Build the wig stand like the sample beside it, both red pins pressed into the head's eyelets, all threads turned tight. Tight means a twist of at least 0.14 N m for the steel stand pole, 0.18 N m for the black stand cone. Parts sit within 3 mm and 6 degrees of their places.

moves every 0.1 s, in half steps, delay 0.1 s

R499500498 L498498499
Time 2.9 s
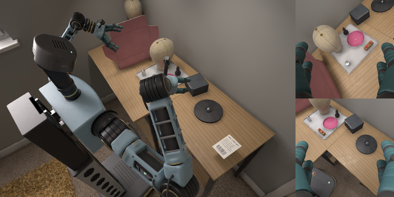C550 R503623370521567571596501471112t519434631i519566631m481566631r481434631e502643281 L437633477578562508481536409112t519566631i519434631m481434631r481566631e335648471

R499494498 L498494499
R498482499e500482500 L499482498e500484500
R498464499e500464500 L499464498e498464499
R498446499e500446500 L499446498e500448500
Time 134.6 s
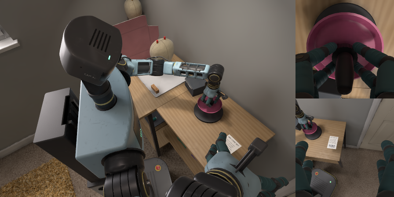C550 R537600284557567548564501423112t519434631i519566631m481566631r481434631e487621211 L559708407500600501412501453023t519520630i519480631m481480630r481519631e487655433

L498498499499632502500
L498498501499632502500
L498498499500634500500
L498498499500634500500
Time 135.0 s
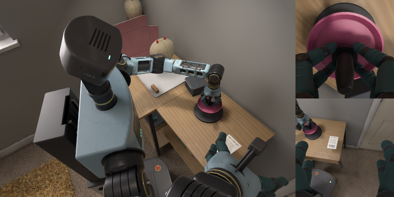C550 R537600284557567548564501423112t519434631i519566631m481566631r481434631e487621211 L559708408500600500404500529023t519520630i519480631m481480630r481519631e487652435

L498498499500634500500
L498498501500634500500e508478509
L498498501500634500500
L498498501500634500500
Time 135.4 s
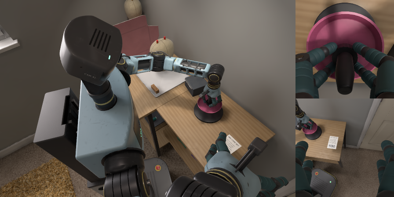C550 R537600284557567548564501423112t519434631i519566631m481566631r481434631e487621211 L559708407500600500453500588023t519520630i519480631m481481630r481520631e488649437

L498498499500634500500
L498498499500632500500
L498498501500632500500
L498498501500630500500
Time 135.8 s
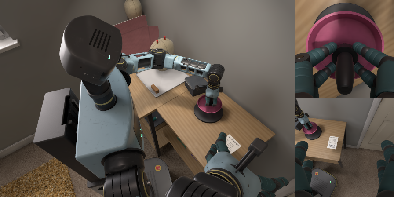C550 R537600284557567548564501423112t519434631i519566631m481566631r481434631e487621211 L559708407500600500530500595023t519520630i519480631m481481630r481520631e489646438

L498500501500614500500
L498498501500590500500
L498498501500556500500
hold
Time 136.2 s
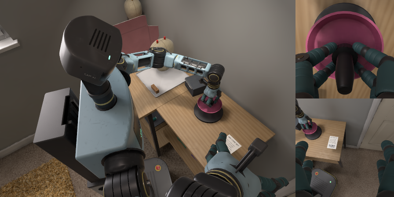C550 R537600284557567548564501423112t519434631i519566631m481566631r481434631e487621211 L559709407500600500584500555023t519520630i519480631m481481630r481519631e489645439

hold
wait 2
Lt500498500i500503499m500503499r500496499
L498498499501498498500t500499500i500499500m500501500r500501500
Lt500502500i500498500m500498500r500502500
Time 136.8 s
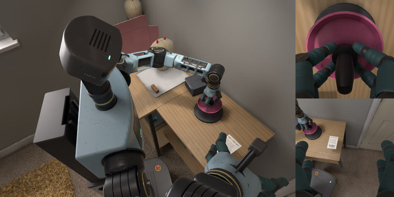C550 R537600284557567548564501423112t519434631i519566631m481566631r481434631e487621211 L559709407500600500590500544023t519520630i519480631m481480630r481520631e489644439

L498500501500496500500t500504500i500496500m500496500r500504500
L498500501500496500500t500506500i500494500m500494500r500507500
L498500501500492500500t500506500m500494500
L498498499500484500500t499503500m500496500r500504500
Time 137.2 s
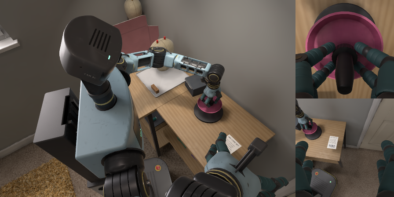C550 R537600284557567548564501423112t519434631i519566631m481566631r481434631e487621211 L559709408500600500589500546031t519524631i519476631m481477631r481523631e489644439

L498498499500470500500
L498498499500448500500e502500499
L498500501500424500500
L498500501498398499500
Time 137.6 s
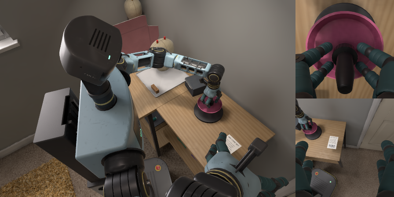C550 R537600284557567548564501423112t519434631i519566631m481566631r481434631e487621211 L559708407500600500580500560037t518527631i519473631m481473631r481527631e489645439

L498500501498380499500
L498498499500368500500
L500498500500364500500
L498500501500362500500
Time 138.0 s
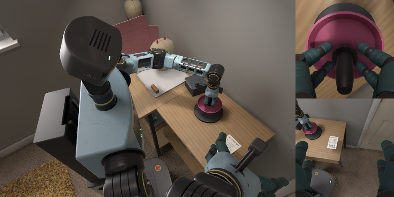C550 R537600284557567548564501423112t519434631i519566631m481566631r481434631e487621211 L559708407500600500528500596037t518527631i519473631m481473631r481527631e489647438

L498500501500362500500e498512493
L498500501500362500500
L498498499500362500500
L498500499500362500500
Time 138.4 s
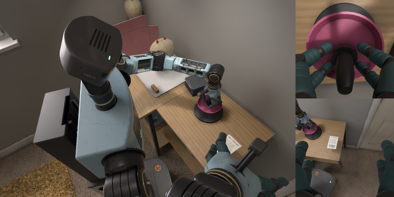C550 R537600284557567548564501423112t519434631i519566631m481566631r481434631e487621211 L559708407500600500449500586037t518527631i519473631m481473631r481527631e488649437

L498498501500362500500
L498498501500362500500
L498498501501362498500
L498500499501364498500e497516491
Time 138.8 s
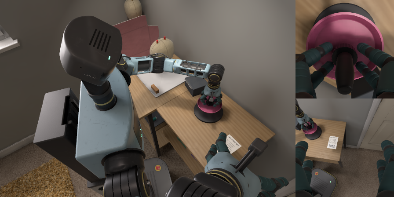C550 R537600284557567548564501423112t519434631i519566631m481566631r481434631e487621211 L559708408500600500402500522037t518527631i519473631m481473631r481527631e487652435

L498500501501364498500
L498500501500362500500
L498500501498362499500
L498500499500362500500
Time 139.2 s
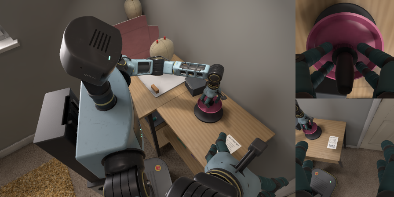C550 R537600284557567548564501423112t519434631i519566631m481566631r481434631e487621211 L559708408500600500417500444037t518527631i519473631m481473631r481527631e487655433

L498500499500366500500
L498498499500384500500
L498498501501410498500
L498500501500444500500e500504494
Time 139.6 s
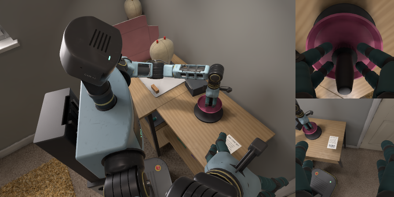C550 R537600284557567548564501423112t519434631i519566631m481566631r481434631e487620211 L559708407500600500481500402037t518527631i519473631m481473631r481527631e486659430

hold
L498500501500492500500
hold
L498498501
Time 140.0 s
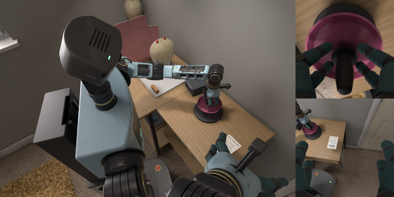C550 R537600284557567548564501423112t519434631i519566631m481566631r481434631e487621211 L559709407500600500505500400037t518527631i519473631m481473631r481527631e486660429

Lt500496500i500504500m500504500r500495500
hold
Lt500496500i500504500m500504500r500495500
L498498499500502500500t500496500i500504500m500504500r500495500
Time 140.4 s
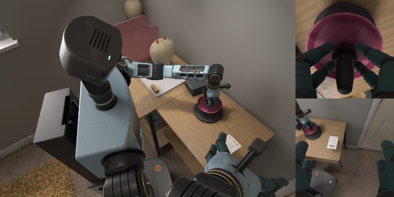C550 R537600284557567548564501423112t519434631i519566631m481566631r481434631e487621211 L559708407500600500505500400031t518523631i519476631m481476631r481524631e485660429

L498498499500504500500t500496500i500504500m500504500r500495500
L498500499500506500500t500496500i500504500m500504500r500495500
L498500501500508500500t500501500i500499500m500501500r500498500
L498500501500516500500t500497499i500506498m500506498r500493498
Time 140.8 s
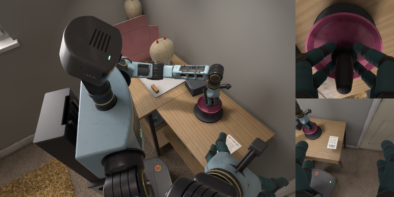C550 R537600284557567548564501423112t519434631i519566631m481566631r481434631e487621211 L559708407500600500503500400025t518520631i519478631m481478631r481520631e486660429

L498500501500528500500t500492498i500513496m500513496r500487495
L499500502500552500500t500490497i500516495m500515495r500484494
L499498502500576500500t500493498i500512497m500511497r500488496
L499498502500602500500r500488496
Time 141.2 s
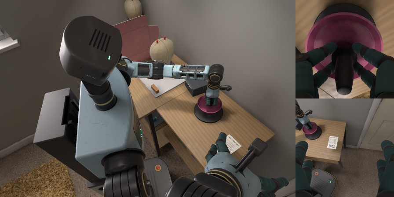C550 R537600284557567548564501423112t519434631i519566631m481566631r481434631e487621211 L559709407500600500482500402022t519518630i519480630m481481630r481519631e486659430

L498498501501620498500t500493498i500513496m500512496r500486495
L499498502500632500500t500492497i500515495m500514495r500484494
L498498501500636500500t500491496i500516494m500515494r500483493
L500498500500638500500
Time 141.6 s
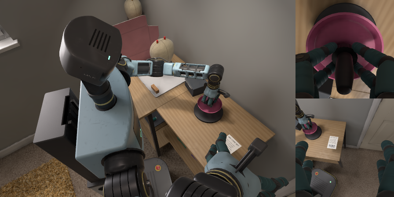C550 R537600284557567548564501423112t519434631i519566631m481566631r481434631e487621211 L559709407500600501423500436021t519518630i519481631m481481630r481518631e486657432

L498498499498636499500m500514495e507474517
L498498499500636500500
L498498499500636500500
L498498499500638500500
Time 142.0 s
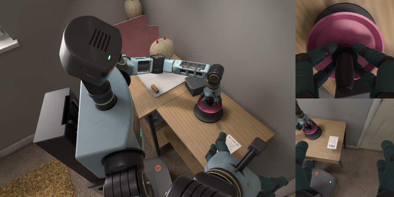C550 R537600284557567548564501423112t519434631i519566631m481566631r481434631e487621211 L559709408501600500401500511021t519518630i519481630m481482630r481518631e487653435

L498498499500638500500
L498498499500638500500
L498498499500638500500
L498498499500638500500
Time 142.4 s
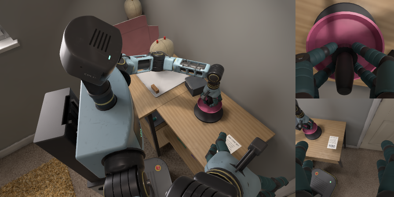C550 R537600284557567548564501423112t519434631i519566631m481566631r481434631e487621211 L559709408501600500440500580021t519518630i519481630m481482630r481518631e488650437

L498498499502636501500
L498498499502636501500
L498498499502634501500
L498498501500620500500e507482504
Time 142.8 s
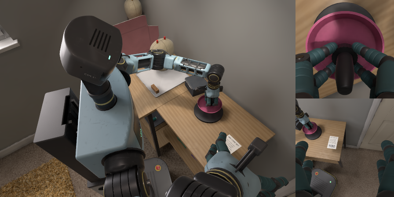C550 R537600284557567548564501423112t519434631i519566631m481566631r481434631e487621211 L559709407500600500516500599021t519518630i519481630m481482630r481518631e488647438

L498498501500602500500
L498498501500582500500
L498498501500568500500
L498498501500558500500
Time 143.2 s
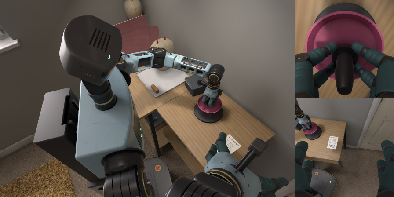C550 R537600284557567548564501423112t519434631i519566631m481566631r481434631e487621211 L559709407500600500569500573021t519518630i519481630m481482630r481518631e489645438

L498498501500550500500
L498498501501546498500
L498498501501542498500
L498498501501540498500
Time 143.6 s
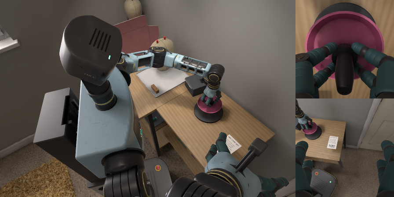C550 R537600284557567548564501423112t519434631i519566631m481566631r481434631e487621211 L559709407500600500587500549021t519518629i519481630m481482630r481518630e489644439

L498498501500538500500t499492498i501516494m501514495r501483494
L498498501500534500500
L498498501500528500500
Li501516493m501513495r501483493
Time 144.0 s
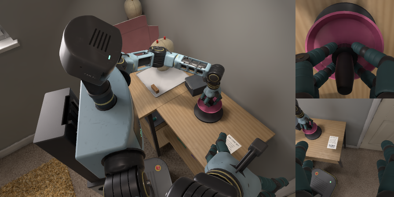C550 R537600284557567548564501423112t519434631i519566631m481566631r481434631e487621211 L559709407500600500596500530020t519518630i519481630m481482630r481518631e489644439

Li501516493m501513495r501483493
L498498501500504500500i501516493m501513495r501483493
Li501516494m501513495r501483493
Li501516494m501513495r501483493
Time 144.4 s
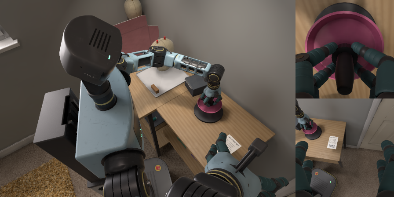C550 R537600284557567548564501423112t519434631i519566631m481566631r481434631e487621211 L559709407500600500597500525020t519518630i519481630m481482630r481518631e489644439

Lt499491497i501518493m501515494r501482492
Lt499490497i501519493m502516494r501481492
L498498501500506500500i502519493m502516494r502481492
L498498501500530500500i502519492m502516494r502481492
L498498501500550500500i502519492m502516494r502481492
L498498501500548500500i502519492m502516494r502481492
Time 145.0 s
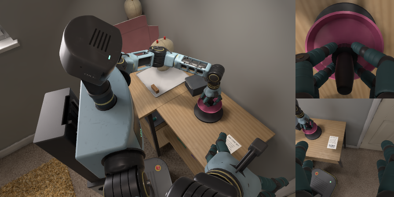C550 R537600284557567548564501423112t519434631i519566631m481566631r481434631e487621211 L559709407500600500599500517020t519517630i519481630m481482630r481518630e490643439

Li502519492m502516494r502481492
Li502519492m502516494r502481492
Li502520492m502516494r502480492
Li502520492m502516494r502481492
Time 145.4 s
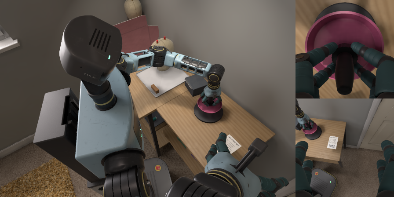C550 R537600284557567548564501423112t519434631i519566631m481566631r481434631e487621211 L559709407500600500600500501020t520517630i519481630m481483630r481518630e490643439

Lt499493497i502515494m502512495r502485494
Lt499498499i501505498m501504498r501495498
Lt500501500i500499500m500499500r500501500
Lt500503500i500497500m500497500r500503500
Lt500505500i500496500m500495500r500505500
Lt499519500i500483500m500482500r500518500
Lt499532500i500472500m500466499r500531499
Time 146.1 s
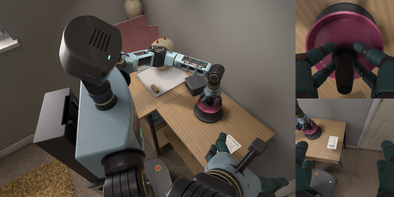C550 R537600284557567548564501423112t519434631i519566631m481566631r481434631e487621211 L559709407500600500600500500029t520522630i519477630m481478630r481522631e490643439

Lt499536501i500464501m500461500r500537500
Lt499535497i500461496m500461496r500538496
L498498499t500532490i500464490m500466490r500535490
Li500476490
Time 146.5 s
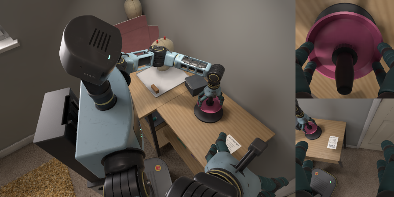C550 R537600284557567548564501423112t519434631i519566631m481566631r481434631e487621211 L559709408500600500600500500111t519565630i519437631m481436630r481563630e490643439

hold
Lt500504498m500495497
hold
hold
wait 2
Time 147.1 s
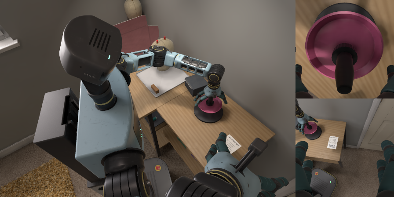C550 R537600284557567548564501423112t519434631i519566631m481566631r481434631e487621211 L559709407500600500600500500112t519581622i519419622m481419622r481581622e490643439

hold
L498496501
L498480501
L498458501
L498424499
L498400501501494498500e504462516
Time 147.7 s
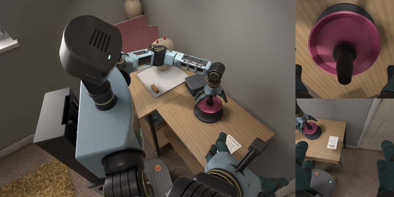C550 R537600284557567548564501423112t519434631i519566631m481566631r481434631e487621211 L559705407500600500600500500112t519581622i519419622m481419622r481581622e490642440

L497402503500462494500e499464518
L496424505501424490500e495472517
L498450508498396485500e485492516
L498468508498384480500e480498517
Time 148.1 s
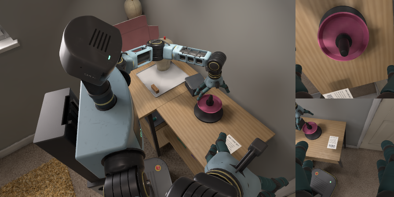C550 R537600284557567548564501423112t519434631i519566631m481566631r481434631e487621211 L559690408504600501596496526112t519581622i519419622m481419622r481581622e489636443

L497476511494380477500e476506518
L497480511490380476500
L496482513487380475500
L497484516483382472500
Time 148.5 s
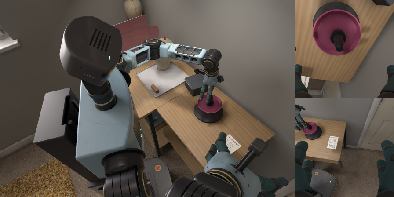C550 R537600284557567548564501423112t519434631i519566631m481566631r481434631e487621211 L559685410516599505556487582112t519581622i519419622m481419622r481581622e485637446

L497486516480382471500
L497486518476384470500
L497488518472384469500
L496490520470386468500
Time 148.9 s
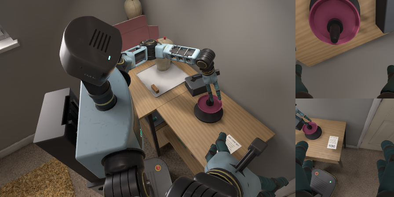C550 R537600284557567548564501423112t519434631i519566631m481566631r481434631e487621211 L559683412528595508488495599112t519581622i519419622m481419622r481581622e480639449

L496492520466386467500
L496492520462388466500
L498492520459390463500
L497492522455392461500e466512509
